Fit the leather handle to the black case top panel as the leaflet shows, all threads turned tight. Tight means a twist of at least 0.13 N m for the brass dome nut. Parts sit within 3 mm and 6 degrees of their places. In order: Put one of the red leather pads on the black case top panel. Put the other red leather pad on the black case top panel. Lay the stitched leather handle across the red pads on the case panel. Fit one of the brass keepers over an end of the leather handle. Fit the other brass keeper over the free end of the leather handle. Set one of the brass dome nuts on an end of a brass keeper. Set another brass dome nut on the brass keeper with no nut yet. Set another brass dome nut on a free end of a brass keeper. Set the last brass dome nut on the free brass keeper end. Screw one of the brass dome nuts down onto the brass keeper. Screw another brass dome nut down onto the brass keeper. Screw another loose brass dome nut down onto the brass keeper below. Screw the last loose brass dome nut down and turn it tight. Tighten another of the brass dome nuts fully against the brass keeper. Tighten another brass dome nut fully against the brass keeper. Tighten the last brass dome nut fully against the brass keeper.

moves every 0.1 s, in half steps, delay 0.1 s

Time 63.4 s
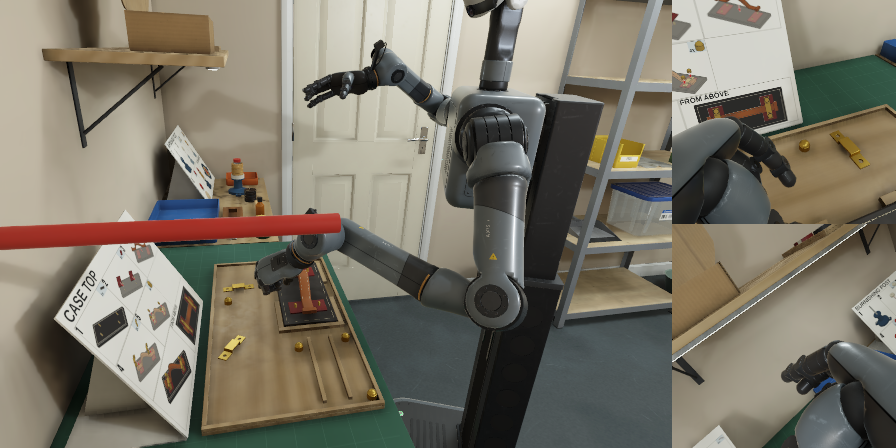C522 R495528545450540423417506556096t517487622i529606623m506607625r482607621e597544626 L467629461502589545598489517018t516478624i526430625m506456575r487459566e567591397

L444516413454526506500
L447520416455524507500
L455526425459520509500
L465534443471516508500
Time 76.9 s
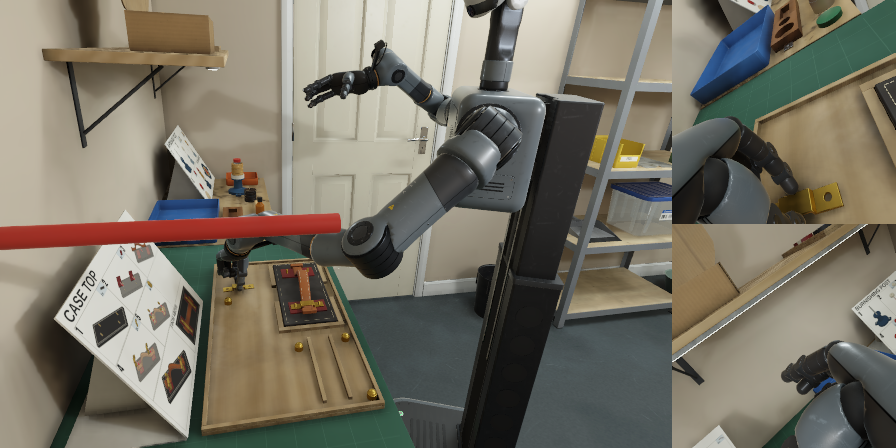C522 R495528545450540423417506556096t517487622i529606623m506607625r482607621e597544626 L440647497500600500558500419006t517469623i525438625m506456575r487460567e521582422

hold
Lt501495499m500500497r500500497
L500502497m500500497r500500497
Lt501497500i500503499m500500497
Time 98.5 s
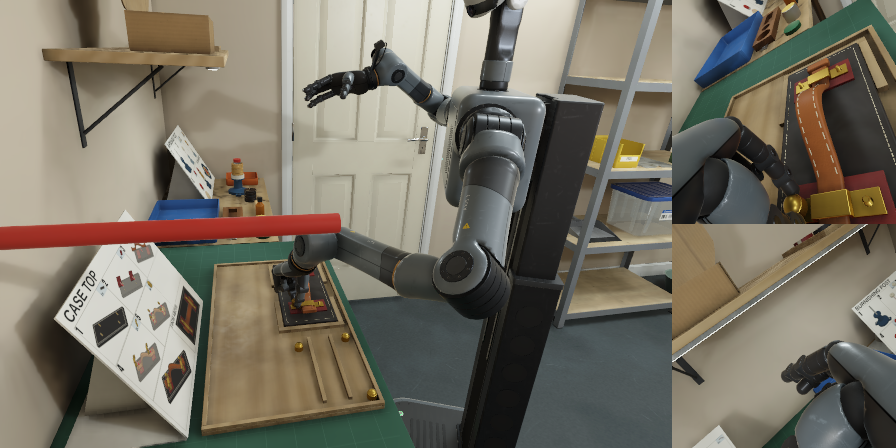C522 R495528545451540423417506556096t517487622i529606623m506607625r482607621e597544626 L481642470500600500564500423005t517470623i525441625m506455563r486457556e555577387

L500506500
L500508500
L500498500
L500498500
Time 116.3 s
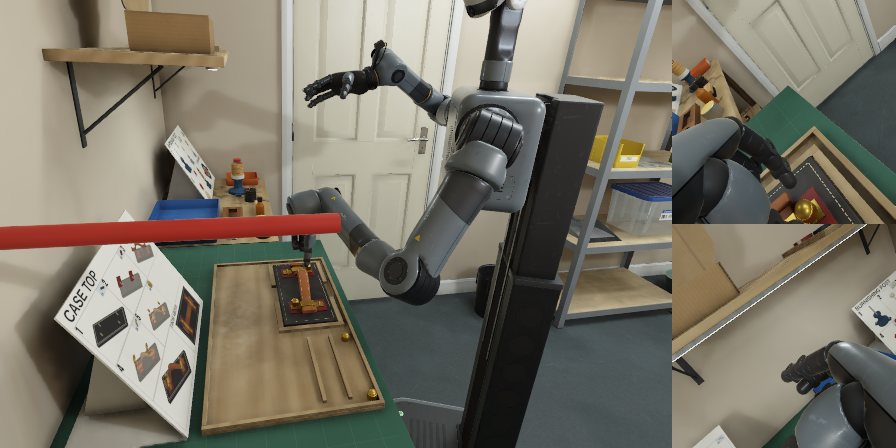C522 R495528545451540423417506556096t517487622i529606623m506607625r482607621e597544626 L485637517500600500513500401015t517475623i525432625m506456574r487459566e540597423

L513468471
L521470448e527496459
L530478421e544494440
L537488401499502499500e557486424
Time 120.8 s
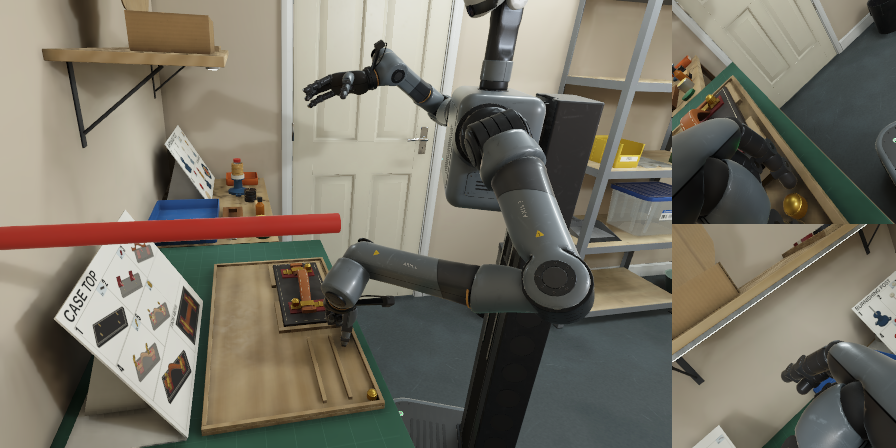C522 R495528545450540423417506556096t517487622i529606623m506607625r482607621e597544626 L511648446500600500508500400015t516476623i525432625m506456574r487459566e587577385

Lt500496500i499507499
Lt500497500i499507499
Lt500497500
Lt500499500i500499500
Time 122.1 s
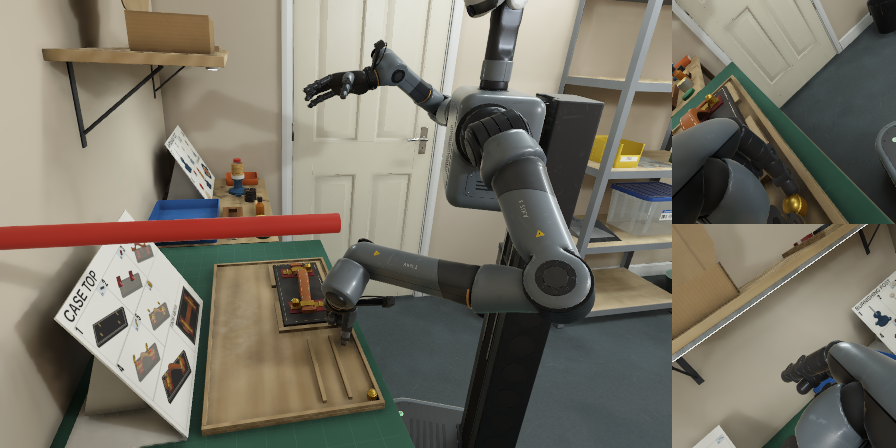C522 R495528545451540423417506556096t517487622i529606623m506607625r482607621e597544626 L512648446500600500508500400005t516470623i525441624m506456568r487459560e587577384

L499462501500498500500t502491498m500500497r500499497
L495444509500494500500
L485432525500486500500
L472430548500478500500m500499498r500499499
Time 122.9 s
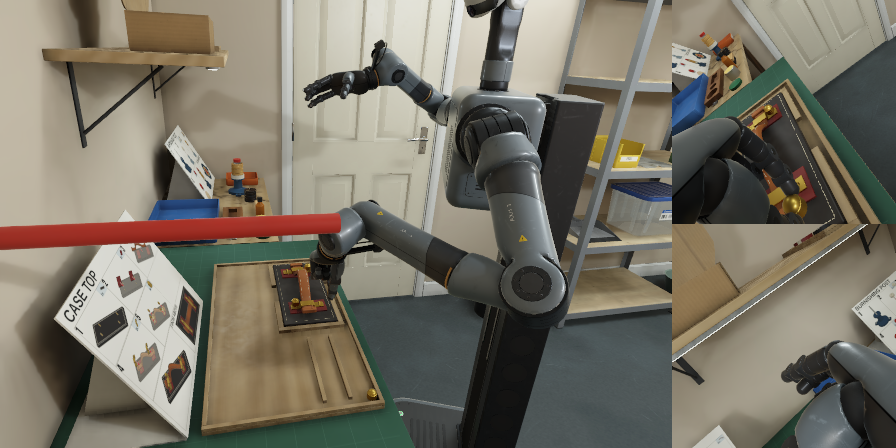C522 R495528545450540423417506556096t517487622i529606623m506607625r482607621e597544626 L499628467500600499536499407005t516470623i525441624m506455564r486457557e576585390

L438494606500466500500e428566578
L439494604500466503500e431560586
L439494604500466503500
L438496606500466503500
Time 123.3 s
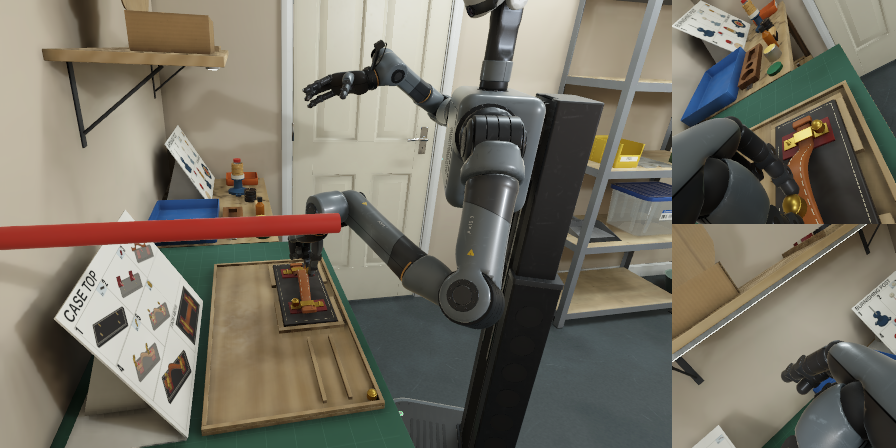C522 R495528545450540423417506556096t517487622i529606623m506607625r482607621e597544626 L485626489501600500559499419005t516470623i525441624m506455564r486457557e560598408

L439504601500466503500
L444516596500468503500t503491498
L456534577499474501500
L471550549499484501500
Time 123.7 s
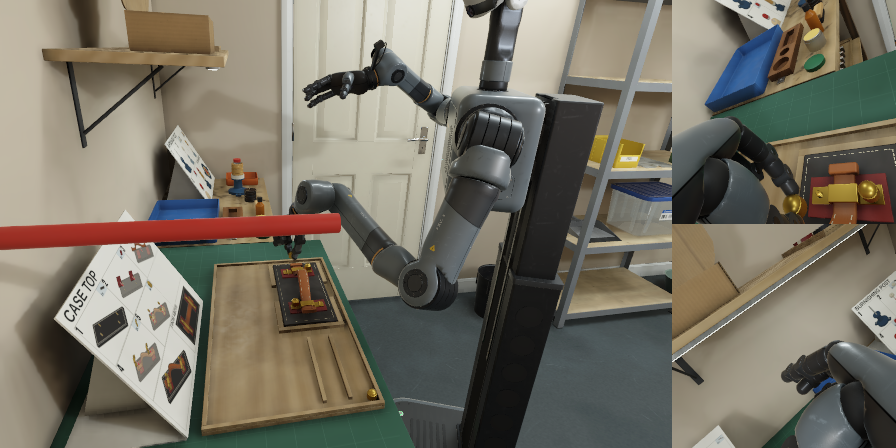C522 R495528546450540423417506556096t517487622i529606624m506607625r482607621e597543626 L473630510501600499576499436005t516470623i525441624m506455564r486457557e548602429

L485554525501492501500
L496544507
L500532500
hold
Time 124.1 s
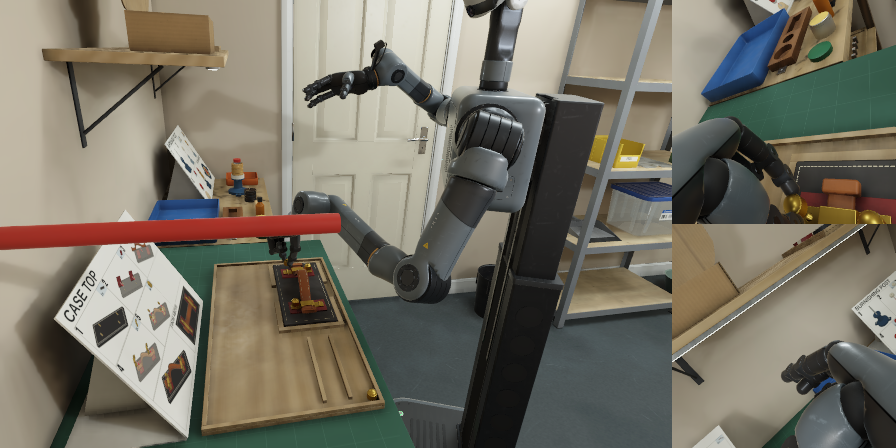C522 R495528545450540423417506556096t517487622i529606623m506607625r482607621e597544626 L471639513500600500579500438005t516470623i525441624m506455564r486457557e549603432

L501504499
hold
hold
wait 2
L500502500
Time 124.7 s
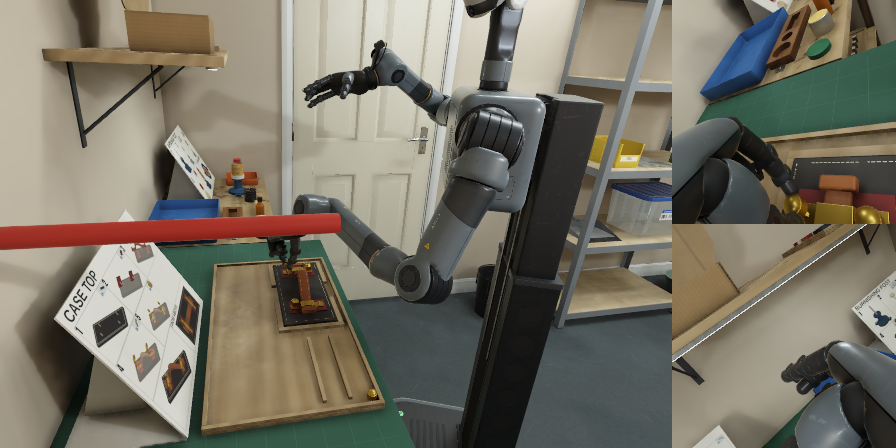C522 R495528545451540423417506556096t517487622i529606624m506607625r482607621e597544626 L471639513500600500579500438005t516470623i525441624m506455564r486457557e549603432

L499504499
L499506499
L499508499
L500508500
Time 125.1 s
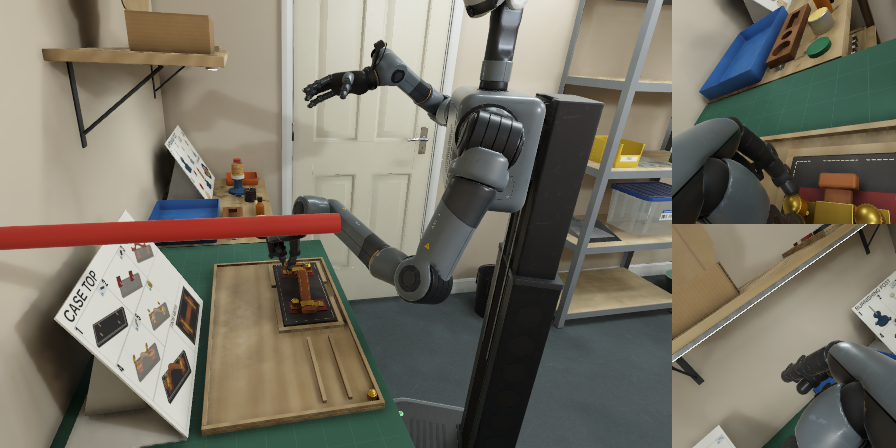C522 R495528545451540423417506556096t517487622i529606623m506607625r482607621e597544626 L471641513500600500579500438005t516470623i525441624m506455564r486457557e550603432

L501506501
L501506499
L501506499
L500504500
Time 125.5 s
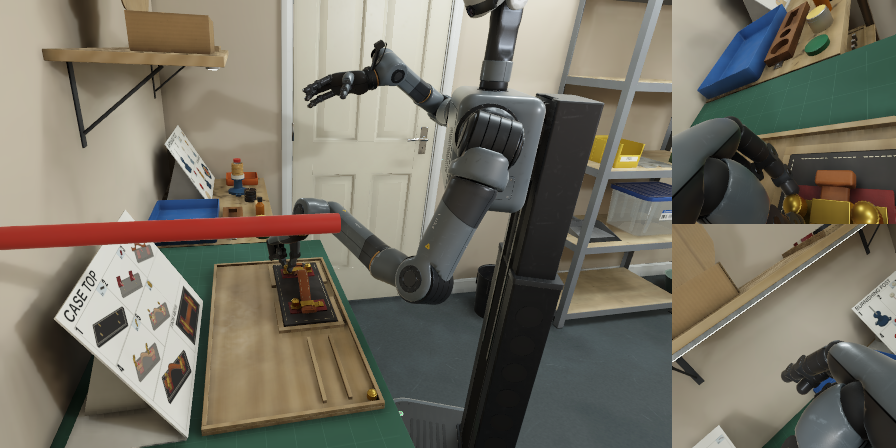C522 R495528545451540423417506556096t517487622i529606623m506607625r482607621e597544626 L471642513500600500579500438005t516470623i525441624m506455564r486457557e550603432

L500506500
L500508500
L500500500
hold
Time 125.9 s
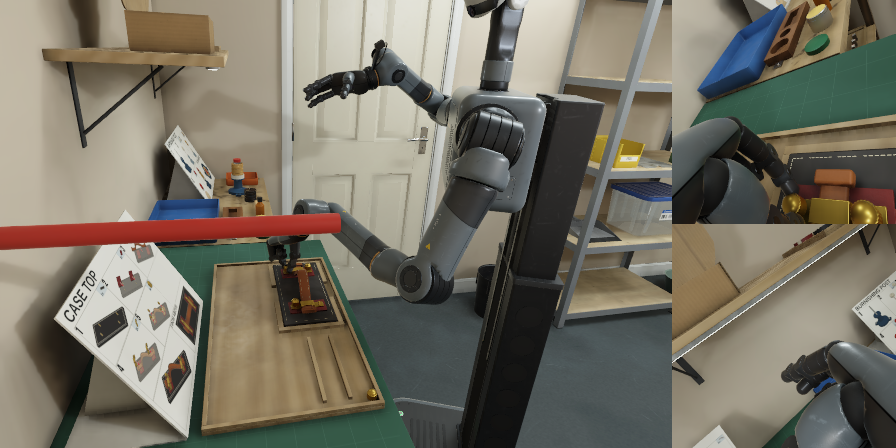C522 R495528545450540423417506556096t517487622i529606623m506607625r482607621e597544626 L471642513500600500579500438005t516470623i525441624m506455564r486457557e550603432

hold
hold
hold
hold
L500500500500508500500
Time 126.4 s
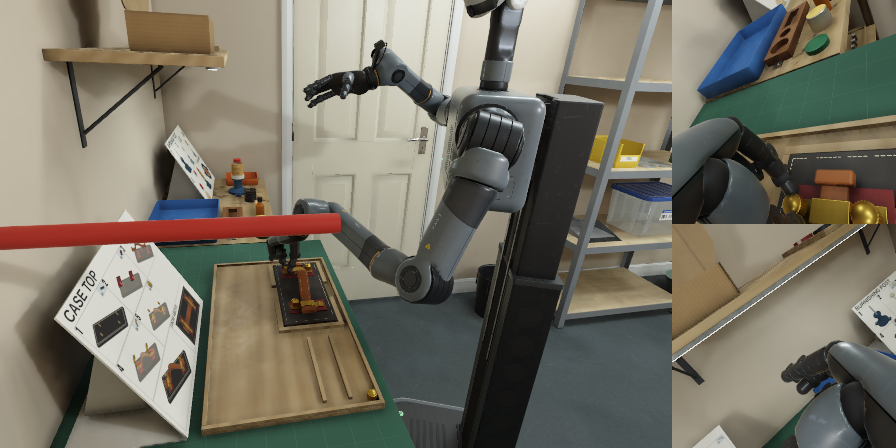C522 R495528545450540423417506556096t517487622i529606623m506607625r482607621e597544626 L471642513500600500579500438005t516470623i525441624m506455564r486457557e550603432

L500502500500534500500
L500504500500560500500
L500504500500572500500
L500502500501566499500
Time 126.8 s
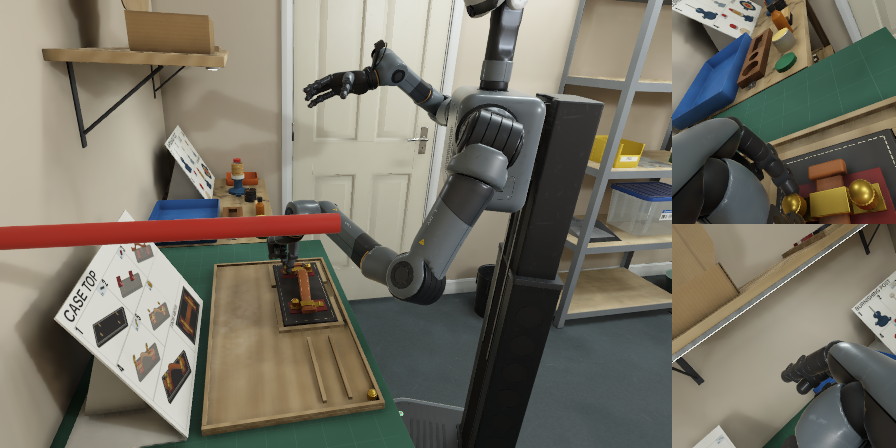C522 R495528545450540423417506556096t517487622i529606623m506607625r482607621e597544626 L471642513499600500550500413005t516470623i525441624m506455564r486457557e541598426

L500502500500540497500
hold
L501502499500502500500
hold
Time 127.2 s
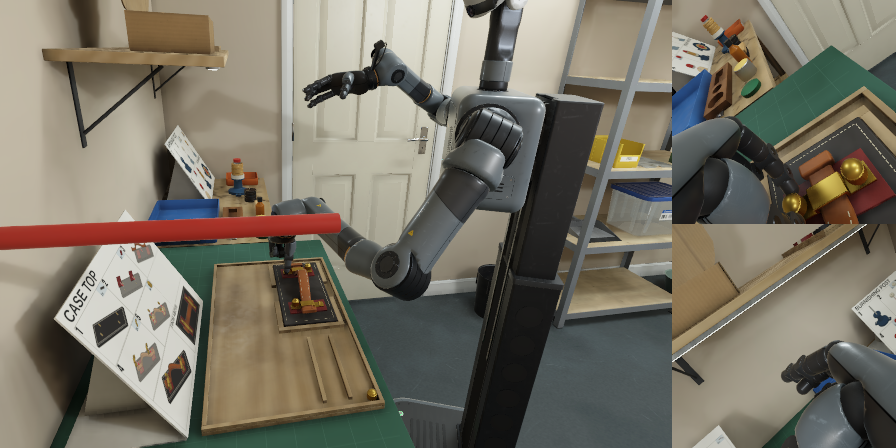C522 R495528545450540423417506556096t517487622i529606623m506607625r482607621e597544626 L471642514499600500534500406005t517469623i525441624m506455564r486457557e536595424

L500500500t502493498i500506498
L499502499t501498500i500502500
L500502497t500501500i500499500
Lt500502500i500499500
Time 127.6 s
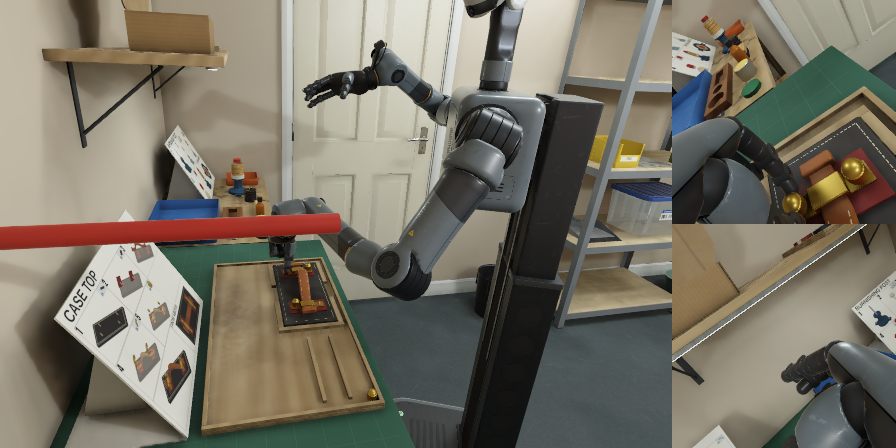C522 R495528545450540423417506556096t517487622i529606623m506607625r482607621e597544626 L471642513500600500534500406007t517470623i525439625m506455564r486457557e536595424

Lt500502500i500499500
Lt500503500i500498500
Lt500505500i501494500m500501502r500501502
L500500500t500504500i501493499m500500506r500501505
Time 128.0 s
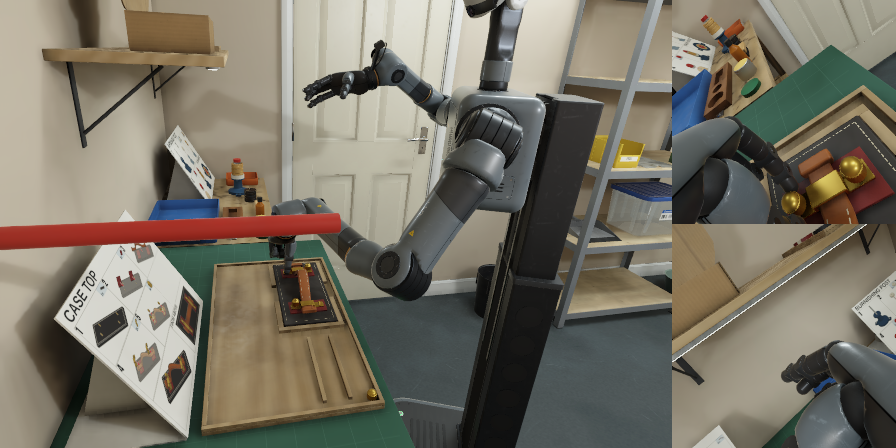C522 R495528545451540423417506556096t517487622i529606623m506607625r482607621e597544626 L471642513500600500534500406012t517473623i525436625m506455564r487458557e536595424

Li500496500m500502507r500502506
Lm500501507r500501506
Lm500500505r500501505
L500496500
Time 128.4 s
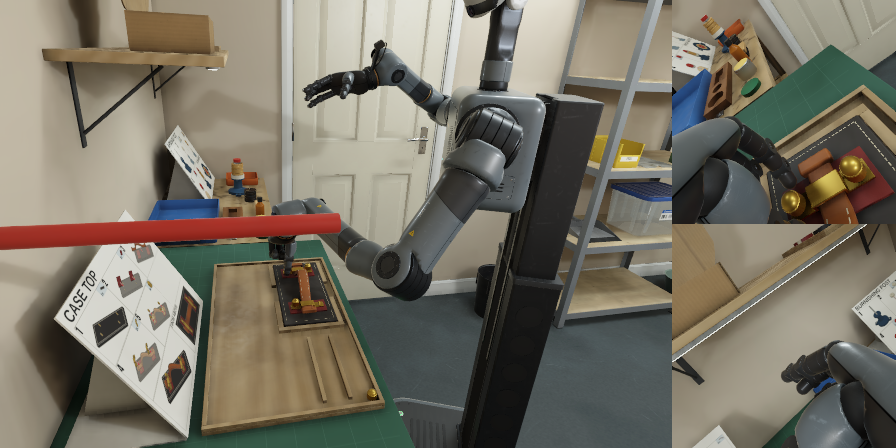C522 R495528545451540423417506556096t517487622i529606623m506607625r482607621e597544626 L471642513500600500534500406015t517476623i525432625m506457573r487460565e536595424

L500492500m500499502
L500482500r500500501
L501468499
L503448494
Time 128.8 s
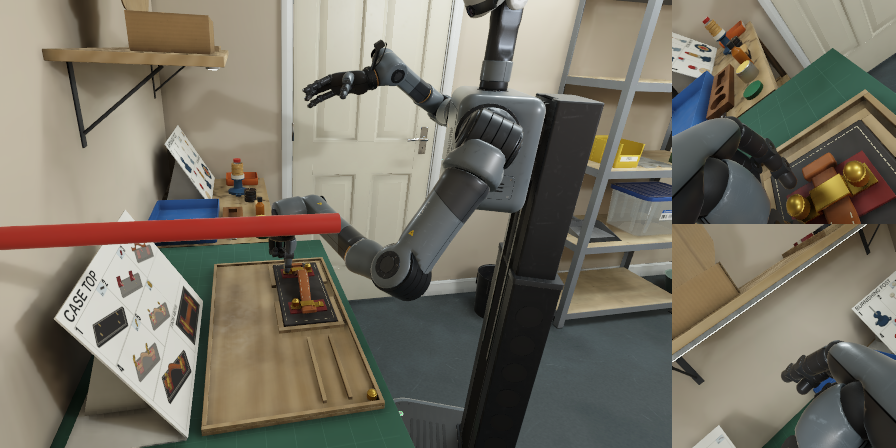C522 R495528545451540423417506556096t517487622i529606623m506607625r482607621e597544626 L471638513499600500534500406016t517476623i525432625m506456574r487460567e536594423

L508436483
L522442452
L537456422
L547478405
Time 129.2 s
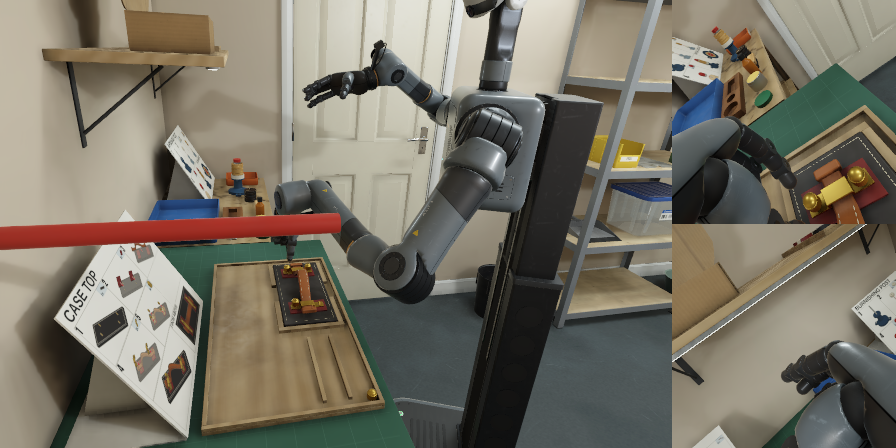C522 R495528546451540423417506556096t517487622i529606623m506607625r482607621e597544626 L475626503499600500534500406016t517476623i525432625m506456575r487460567e539592413

L551498395500500497500
L552510390
L552512390e588470423
L554512392e592462430
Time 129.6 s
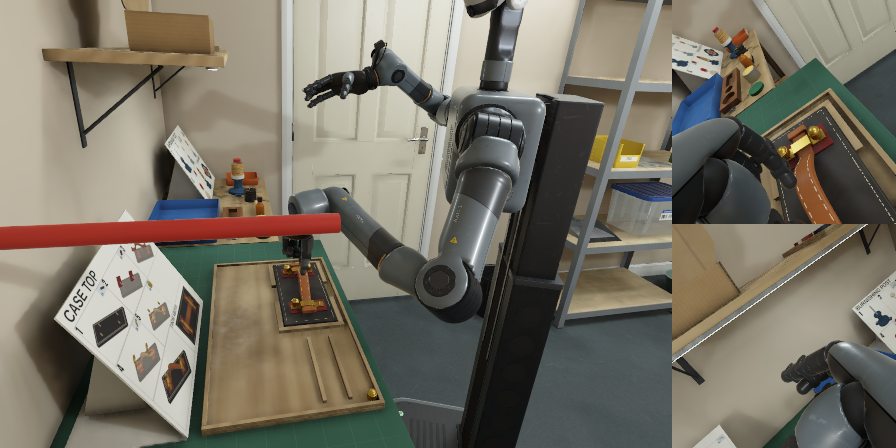C522 R495528545451540423417506556096t517487622i529606623m506607625r482607621e597544626 L487627480499600500534500406016t517476623i525432625m506456575r487460567e557587395

L554512392e591452434
L552512390e590446441
L551512392e590442453
L551512392500500497500e589442465
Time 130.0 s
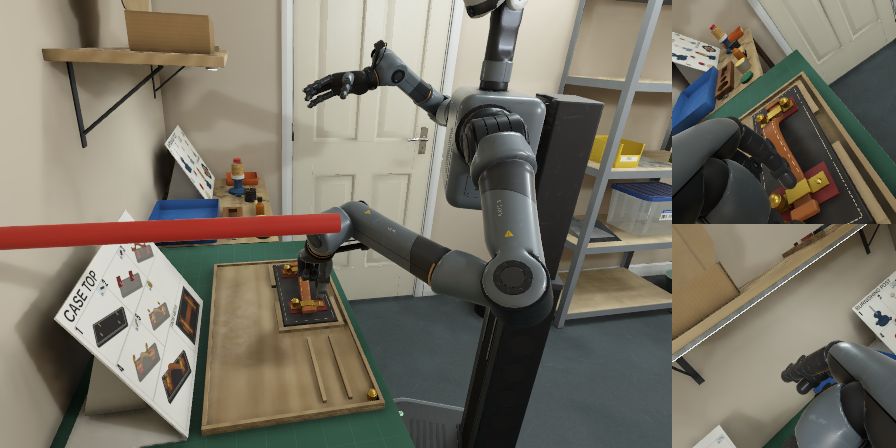C522 R495528545451540423417506556096t517487622i529606623m506607625r482607621e597544626 L498629456499600500534500406016t517476623i525432625m506456575r487460567e577575382

L551512392
L553510393
L551510392500500500500
L552512390
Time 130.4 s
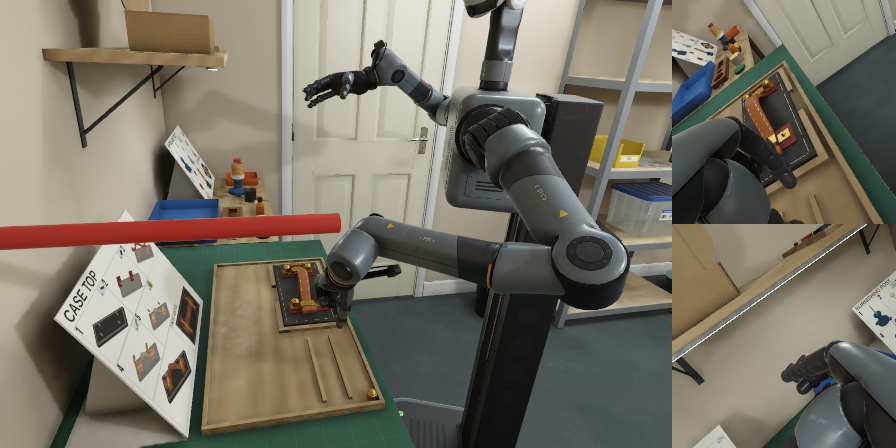C522 R495528545451540423417506556096t517487622i529606623m506607625r482607621e597544626 L510631433499600500534501406016t517476623i525432625m506456575r487460567e596563379

L551514392
L548518395
L543522406
L534532428
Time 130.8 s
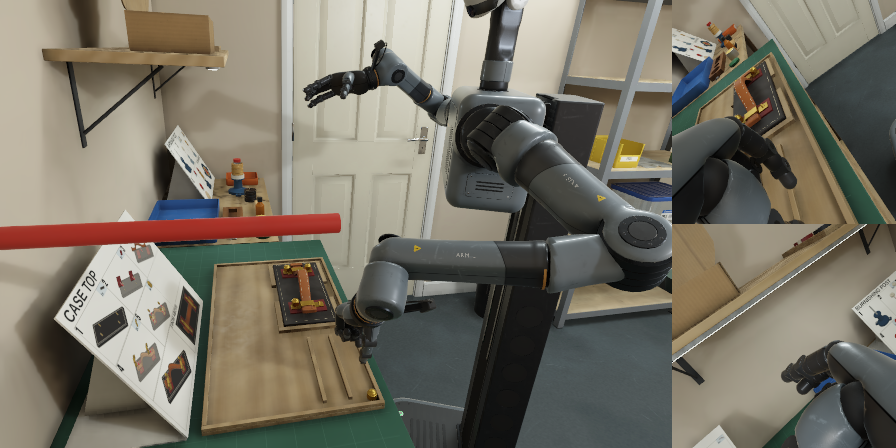C522 R495528545451540423417506556096t517487622i529606623m506607625r482607621e597544626 L520634410499600500534500406016t517476623i525432625m506456575r487460567e609558382

L525540450
L513538474
L503530491
L500516497
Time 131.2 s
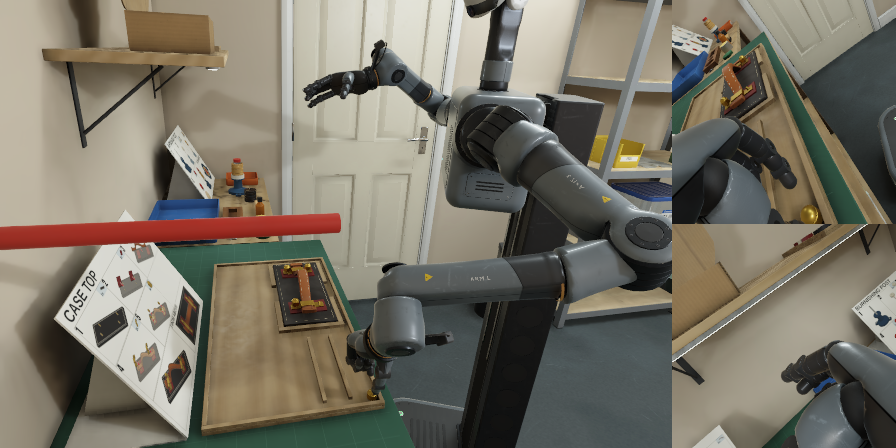C522 R495528545451540423417506556096t517487622i529606623m506607625r482607621e597544626 L524642403500600500534500406016t517476623i525432625m506456575r487460567e610560383

hold
hold
hold
L507504504
L513506509
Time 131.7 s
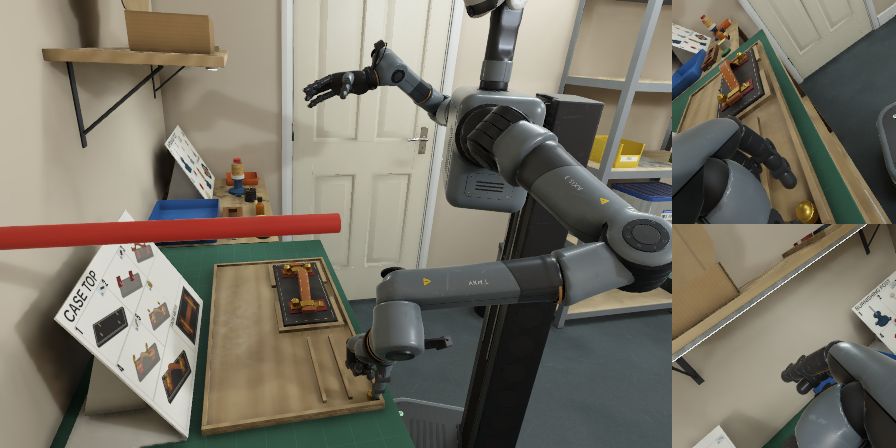C522 R495528545450540423417506556096t517487622i529606623m506607625r482607621e597544626 L524643403500600500534500406016t517476623i525432625m506456575r487460567e610560383

L510508507
L503510503
L500510503
L497506503501500499500
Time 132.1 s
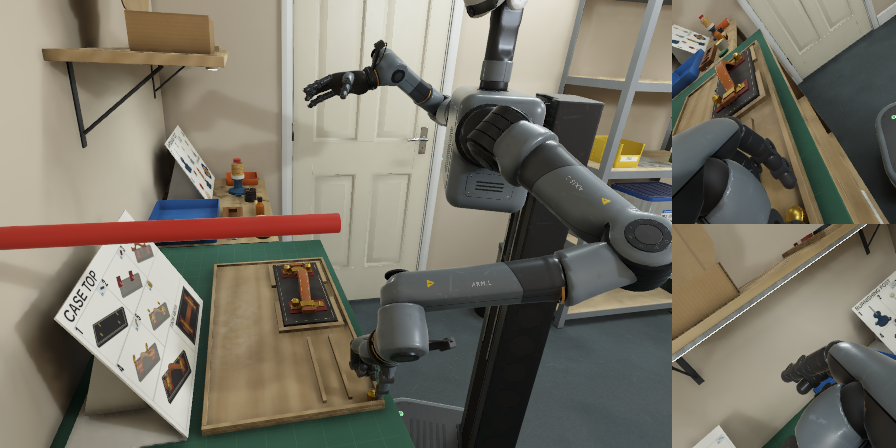C522 R495528545450540423417506556096t517487622i529606623m506607625r482607621e597544626 L526645405500600500534500406016t517476623i525432625m506456575r487460567e611561384

L495502506
L495500509
L495500512
L495500512
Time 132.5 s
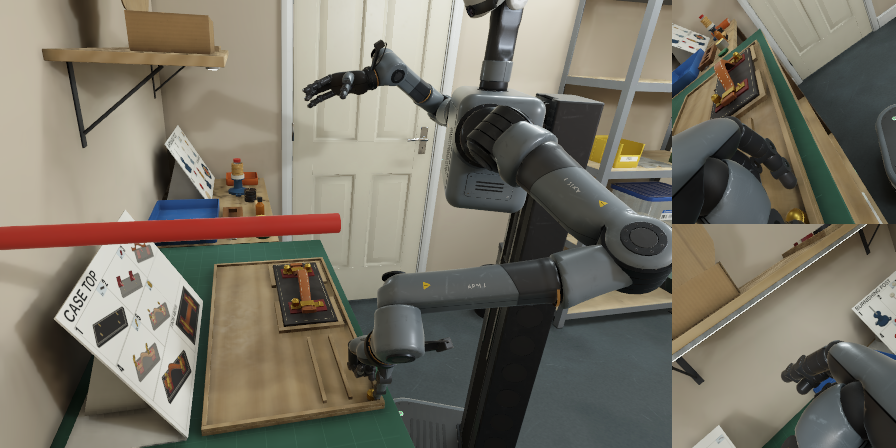C522 R495528545451540423417506556096t517487622i529606623m506607625r482607621e597544626 L525645406500600500534500406016t517476623i525432625m506456575r487460567e610562384

L492500512
L492500512
L492502512
L493504510
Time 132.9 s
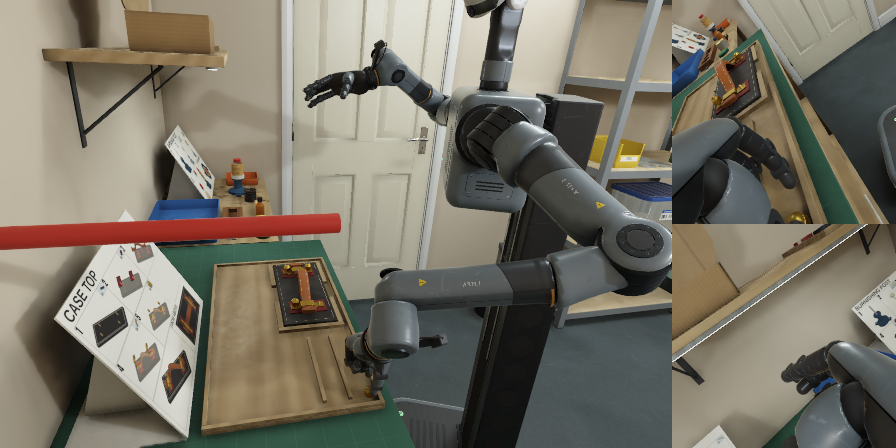C522 R495528545451540423417506556096t517487622i529606623m506607625r482607621e597544626 L523645409501600500534500406016t517476623i525432625m506456575r487460567e608563383

L495502509t500499500
L495502509
Lt500498500
Lt500498500
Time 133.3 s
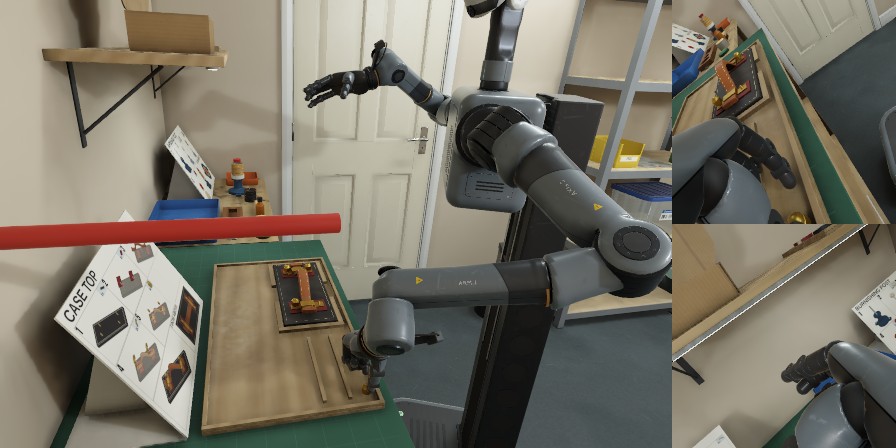C522 R495528545450540423417506556096t517487622i529606623m506607625r482607621e597544626 L522646410500600500534500406017t517477624i525432625m506456575r487460567e608563383

L495500490t500498500
L491500483
L492500488
hold
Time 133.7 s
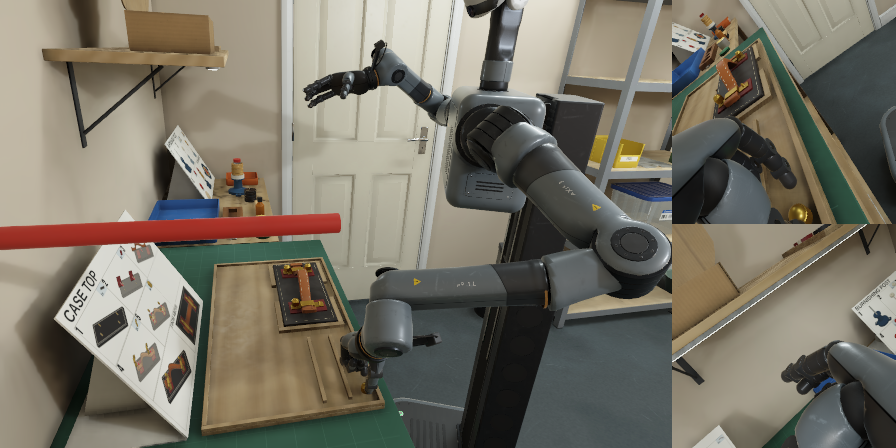C522 R495528545450540423417506556096t517487622i529606624m506607625r482607621e597544626 L521646408500600500534500406015t517475624i525432625m506456575r487460567e607564383

Lt500501500
hold
hold
L503502497
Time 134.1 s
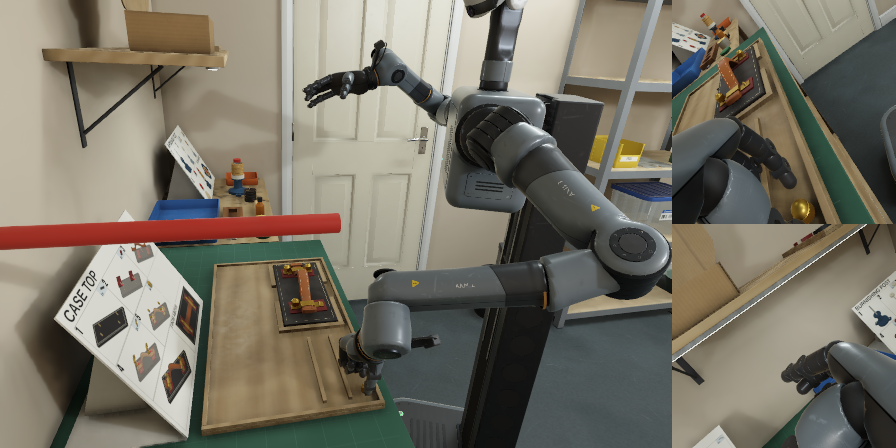C522 R495528545450540423417506556096t517487622i529606623m506607625r482607621e597544626 L521646408500600500534500406016t517476624i525432625m506456575r487460567e607564383

L505504494499500501500
L504506496
L501506499
L500506500
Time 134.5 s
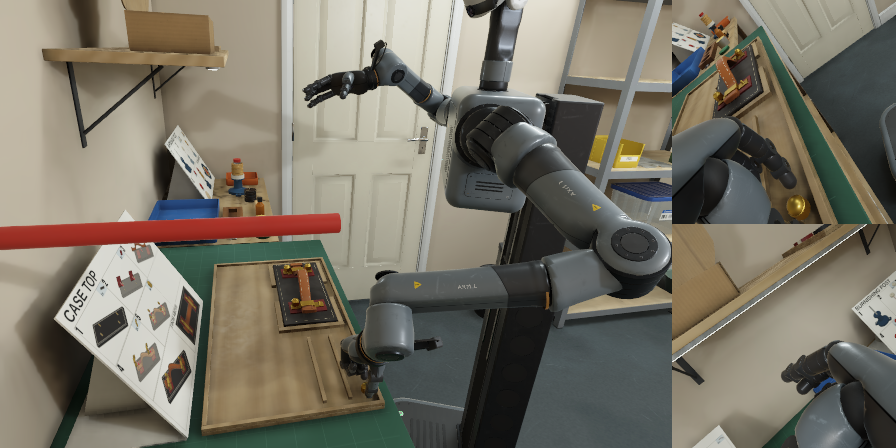C522 R495528545450540423417506556096t517487622i529606623m506607625r482607621e597544626 L521647407500600500534500406016t517476624i525432625m506456575r487460567e607564383

hold
L500504500
L500506500
L500506500
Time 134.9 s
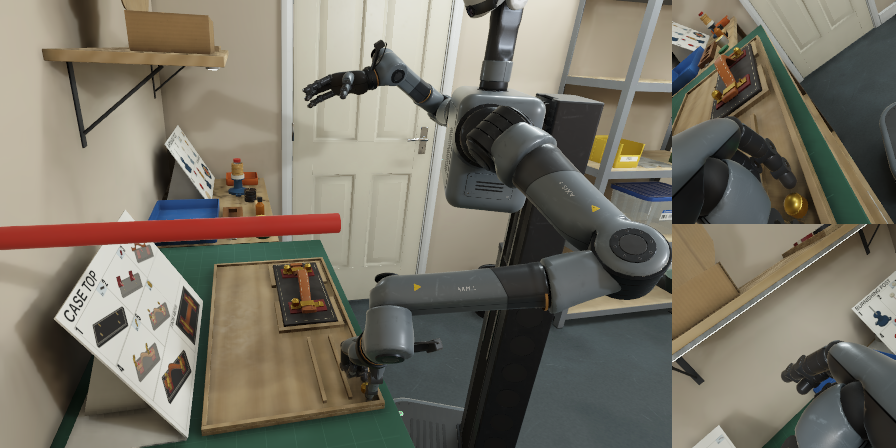C522 R495528545451540423417506556096t517487622i529606623m506607625r482607621e597544626 L521648407500600500534500406016t517476624i525432625m506456575r487460567e607564383

L500506500
L500500500
hold
hold
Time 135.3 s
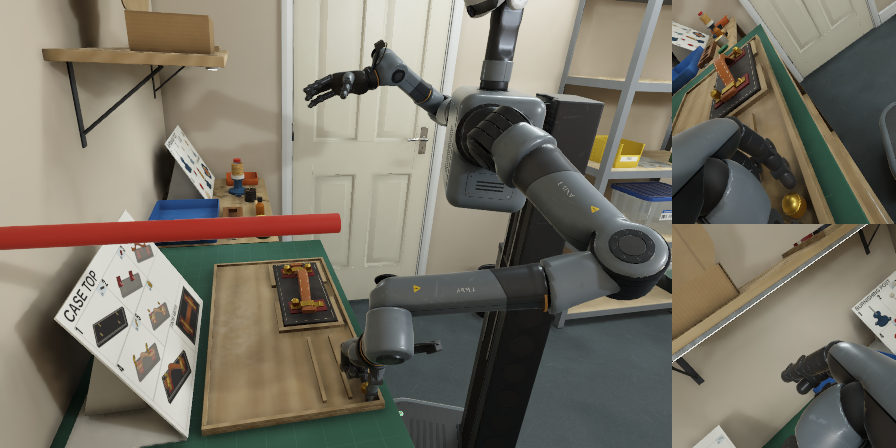C522 R495528545450540423417506556096t517487622i529606623m506607625r482607621e597544626 L521648407500600500534500406016t517476624i525432625m506456575r487460567e607564383

hold
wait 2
Lt500496500i500504500
Lt500495500i500505500
L497502500t500495500i500506500
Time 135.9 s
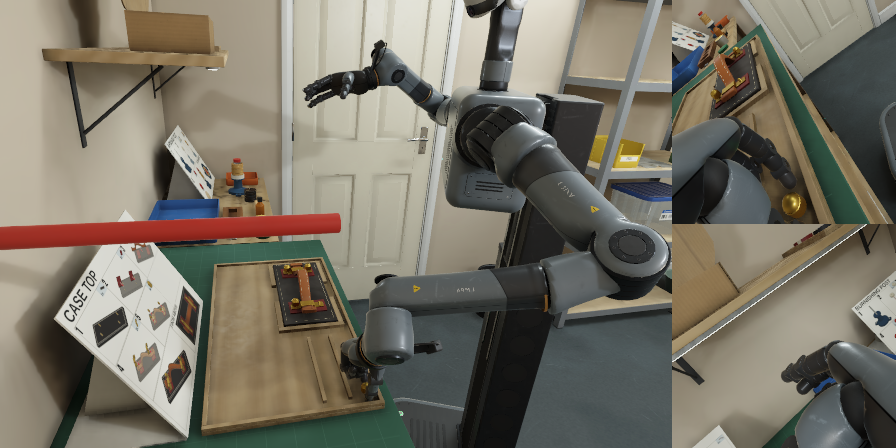C522 R495528545450540423417506556096t517487622i529606623m506607625r482607621e597544626 L521648407500600500534500406014t517474624i525433625m506456575r487460567e607564383

Lt500496500i500506500
Lt500496500i500506500
Lt500496500i499507500
Lt500501500i499508499
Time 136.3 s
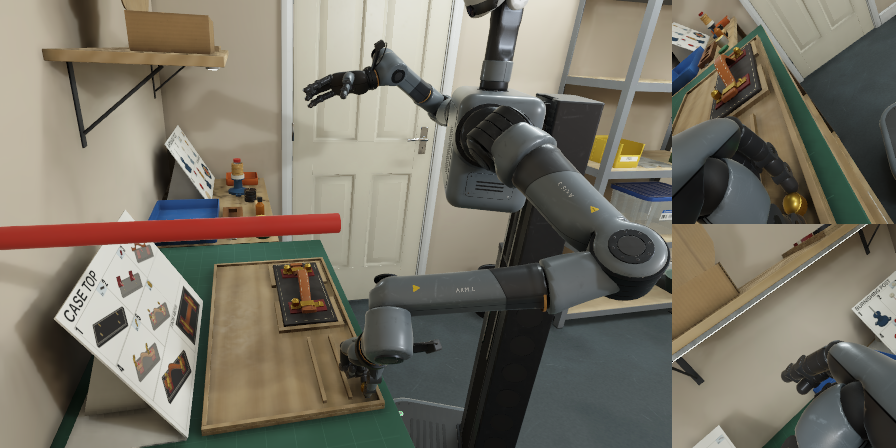C522 R495528545450540423417506556096t517487622i529606623m506607625r482607621e597544626 L521648408500600500534500406007t517470624i525438626m506456575r487460567e607564383

Lt500496499i499506498
Lt501492498i499509496m500500498r500500498
Lt501487496i499511495m500500497r500500497
Lt502488497m500500497
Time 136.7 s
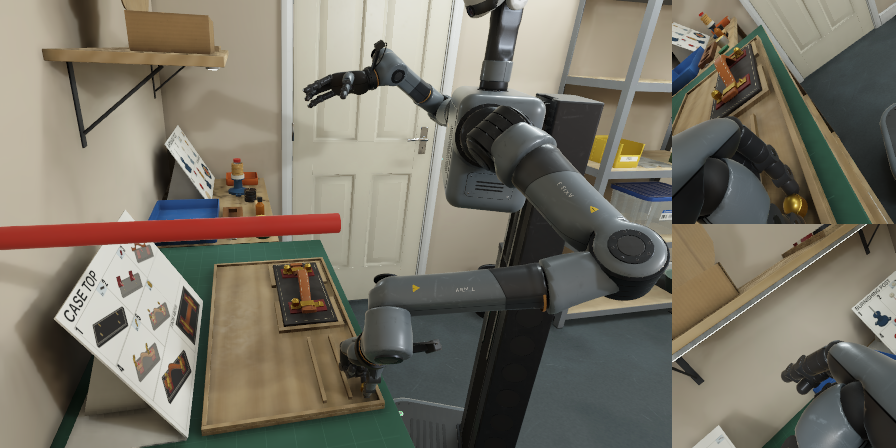C522 R495528545450540423417506556096t517487622i529606623m506607625r482607621e597544626 L521648408500600500534500406006t516470624i525440625m506456573r487460566e607564383

L501500499i499512496m500500497r500500497
Lm500500497r500500497
L500502500m500500497r500500497
hold
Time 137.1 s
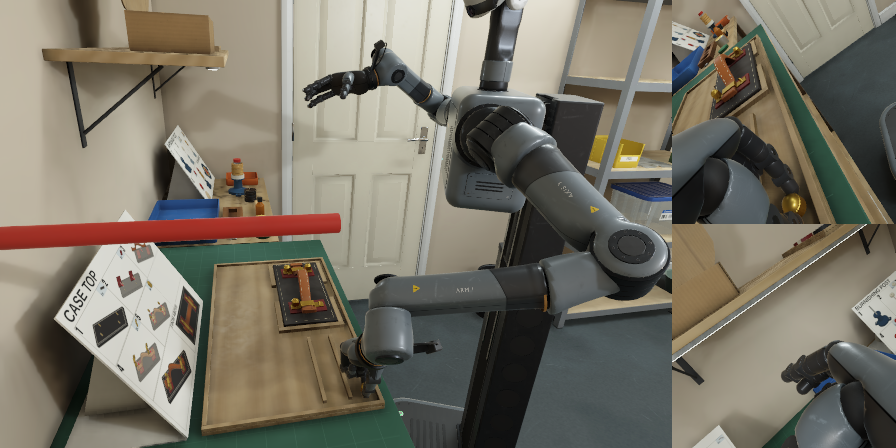C522 R495528545451540423417506556096t517487622i529606623m506607625r482607621e597544626 L521648407500600500534500406004t515469623i525440625m506456569r487460562e607564383

Lm500500497r500500497
hold
hold
L500488500t504489497m500500497r500499498
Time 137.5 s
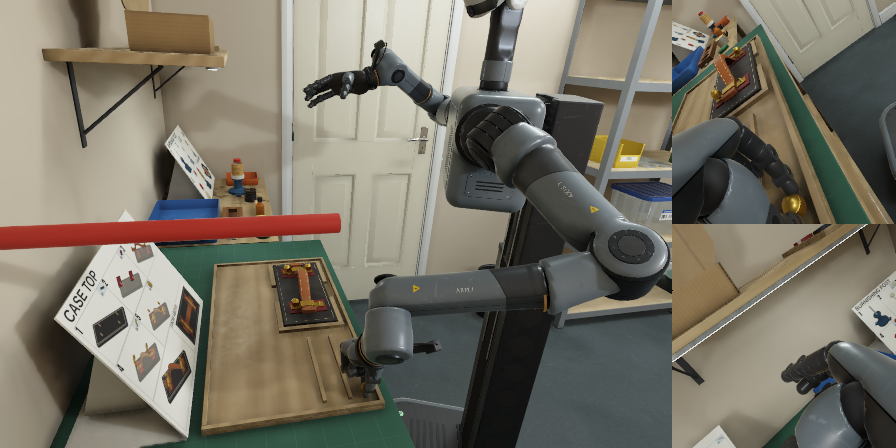C522 R495528545451540423417506556096t517487622i529606623m506607625r482607621e597544626 L521648408500600500534500406005t515469623i525441625m506456566r487460559e607564383

L499474501
L494462519500496500500
L486456539500492500500m500499499r500498499
L476460565500484500500
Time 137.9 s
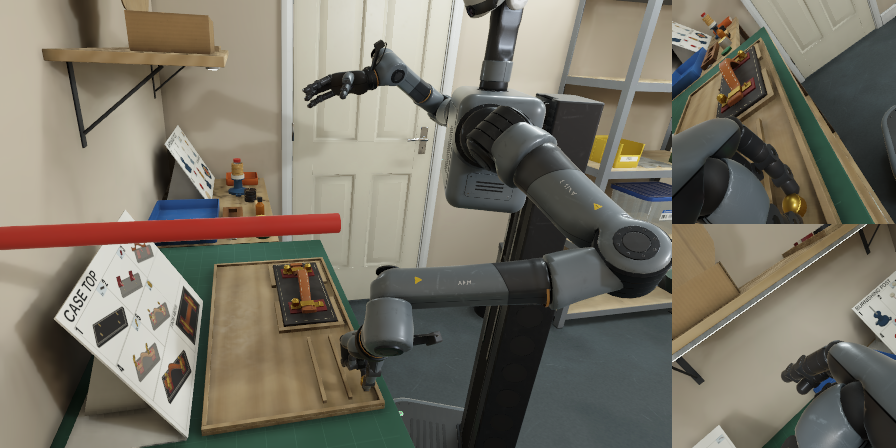C522 R495528545451540423417506556096t517487622i529606623m506607625r482607621e597544626 L520642410500600500536500407005t516469623i525440625m506456564r487459557e608562383

L469472586500478500500
L463480599500476500500
L460484605500474500500
L460484608500472500500e471560522
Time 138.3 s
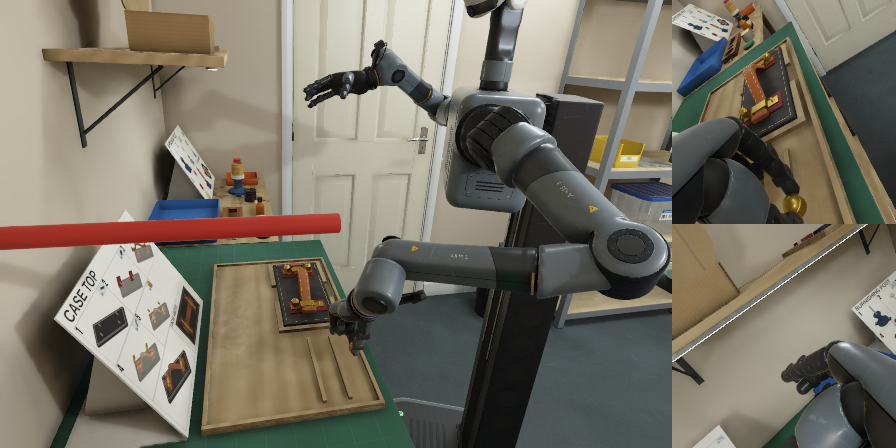C522 R495528545450540423417506556096t517487622i529606623m506607625r482607621e597544626 L513636429500600499551499414005t516469623i525440625m506455563r486457556e604567383

L460484608501472501500e470578538
L460486608500472503500e464586548
L460488608500472503500e457586558
L461492603501474501500e453582568
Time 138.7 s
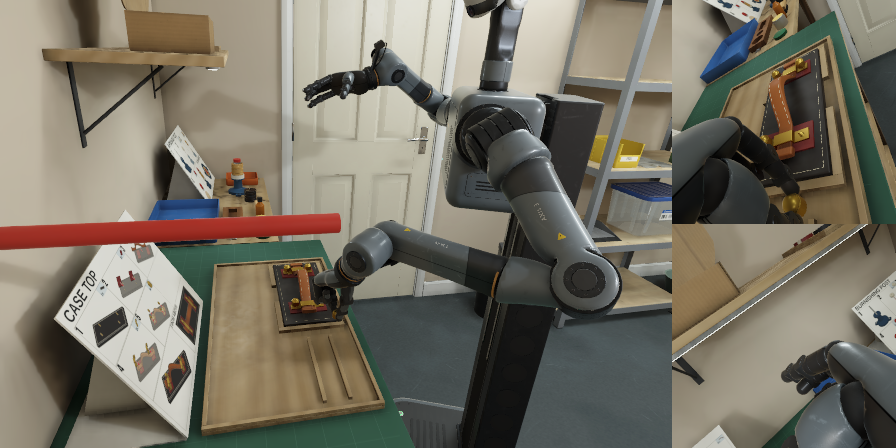C522 R495528545450540423417506556096t517487622i529606623m506607625r482607621e597544626 L504633453500600500568500426005t516469623i525440625m506455563r486457556e595585393

L465500593500478500500e456572571
L473514573499484501500
L481528550500492503500
L490532526501496501500t505489497
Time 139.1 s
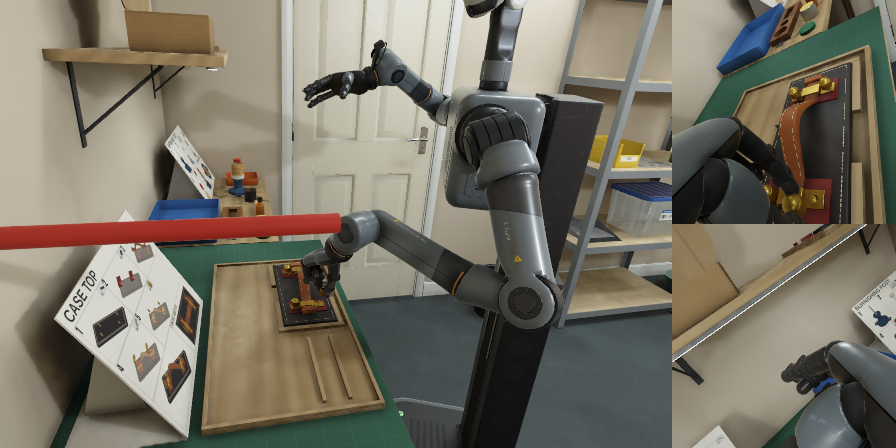C522 R495528545450540423417506556096t517487622i529606623m506607625r482607621e597544626 L497635472500600500578500437005t516469623i525440625m506455563r486457556e587597406

L499528507
L501516499
hold
L500500500
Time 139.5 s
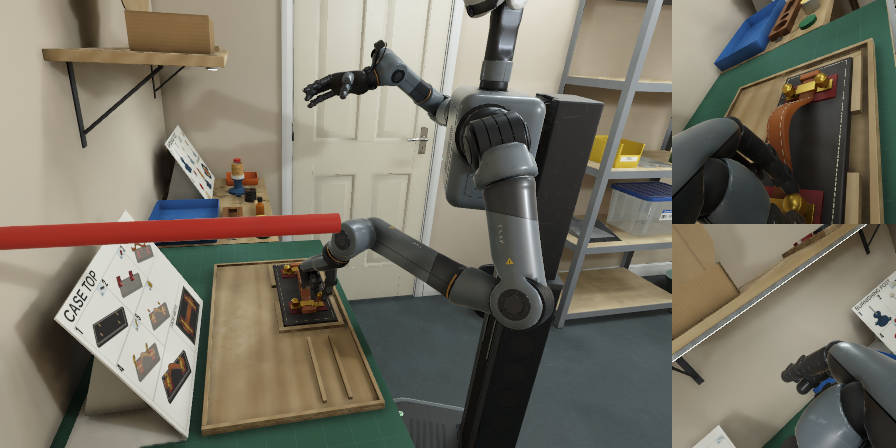C522 R495528545450540423417506556096t517487622i529606623m506607625r482607621e597544626 L496640474500600500579500438005t517469624i525440625m506455563r486457556e588598408

hold
L500500500
L498502496
L495504493
